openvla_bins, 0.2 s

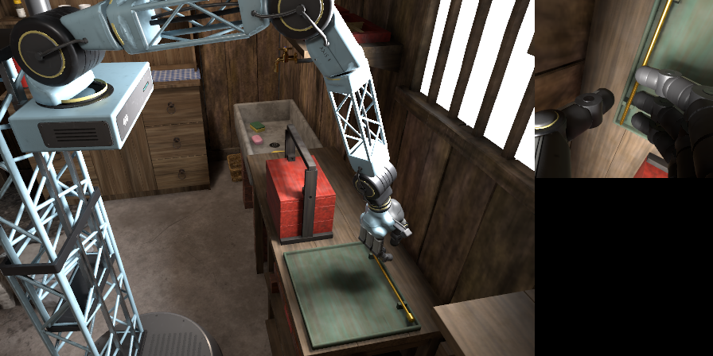R 355 197 1120, 32 71 63, -85 51 -14, 21, tips 0 -23 176, 30 21 178, 0 21 178, -30 21 178. Base. Camera 937, -1 -83 -56

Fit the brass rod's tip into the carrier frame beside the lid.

134 152 113 130 145 146 36 128 128 128 128 128 128 128 128 128 128 128 128 128 128 128
